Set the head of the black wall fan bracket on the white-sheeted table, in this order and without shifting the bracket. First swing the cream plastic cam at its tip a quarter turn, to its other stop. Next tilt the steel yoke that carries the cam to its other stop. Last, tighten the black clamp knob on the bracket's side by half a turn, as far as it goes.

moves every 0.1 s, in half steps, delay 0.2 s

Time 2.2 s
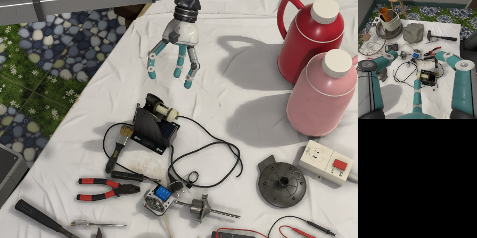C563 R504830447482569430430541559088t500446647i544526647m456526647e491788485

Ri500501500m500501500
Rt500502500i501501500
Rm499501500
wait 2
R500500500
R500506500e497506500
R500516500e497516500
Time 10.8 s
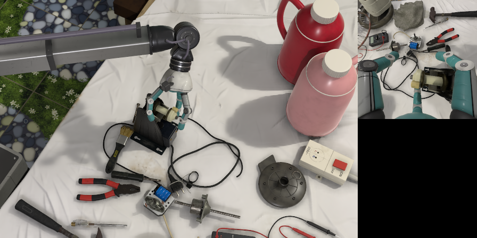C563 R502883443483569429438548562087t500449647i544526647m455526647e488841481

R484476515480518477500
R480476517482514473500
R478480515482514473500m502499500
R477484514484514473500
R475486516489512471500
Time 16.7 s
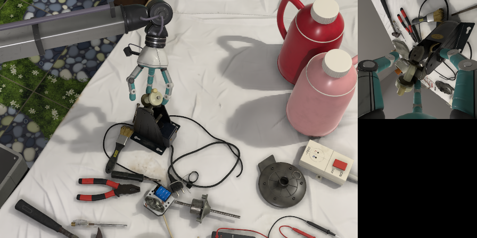C563 R487883461488568428585544528093t500449647i553529646m456526647e470841499

R503494500i496498500
hold
hold
hold
R506500503500506497500t500496500i503502500m497502500
R513500506500512494500t500493500i506503500m494503500
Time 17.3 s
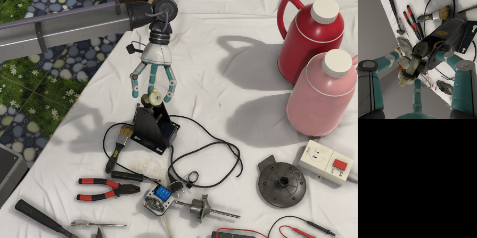C563 R488880461486564425583549527087t500449647i545526646m456526647e473841501

R525504511498518487500t500490500i509505500m491505500
R535506518499522480500t500489500i510506500m490506500
R547512526503526476500t500490500i509505500m490505500
R554518530508526473500
R554526527511524472500
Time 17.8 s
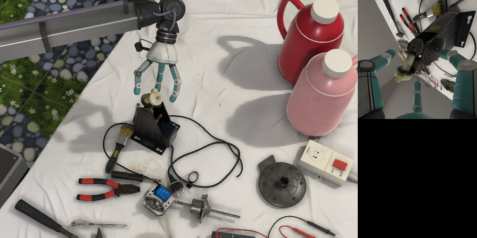C563 R493881464483565426590542516106t500439647i553530647m448530647e480841502

R548530519516522474500
R539534505520520475500
R526536491523518480500
R513528485520512486500
R506520487514506491500
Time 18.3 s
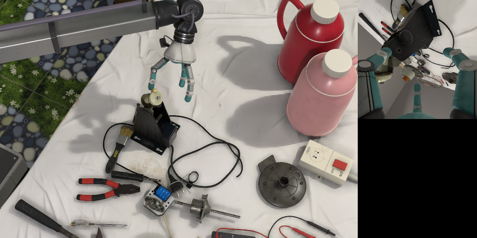C563 R506888470485577438598518498119t500433647i558533647m441533647e492841501

R501510493508502494500
R501504496504500498500
hold
hold
hold
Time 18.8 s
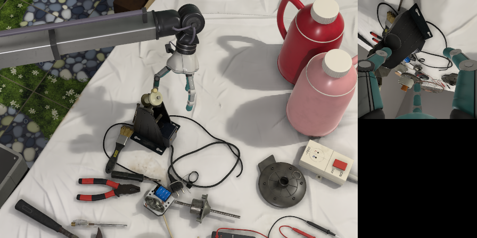C563 R508892467487584448599511494119t500432647i558533647m441533647e492841494

R499504499504500498500
R498508496507502498500
R498510496510502498500
R500510500510500498500
R497508503
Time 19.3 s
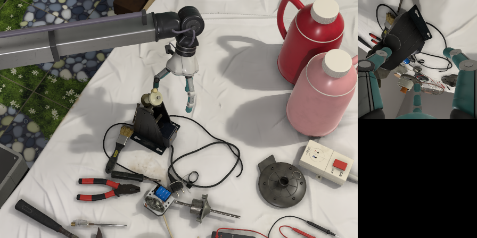C563 R508894467487586451599511494119t500432647i558533647m441533647e491841492

R493506505503500497500
R489504506
R488504508503500497500t500504501
R488506508504500496500
R489508506505500494500
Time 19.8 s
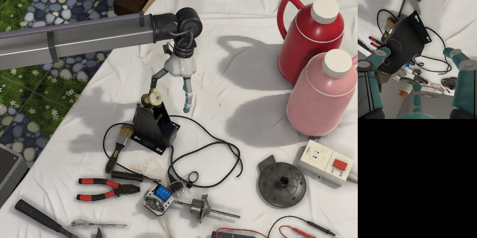C563 R506895468487588454599511494120t500431646i558533647m441533647e490841491

R490508505507500495500
R492506503
R492502503500500497500
R495496503493500499500t500502500
R499488501486500501500
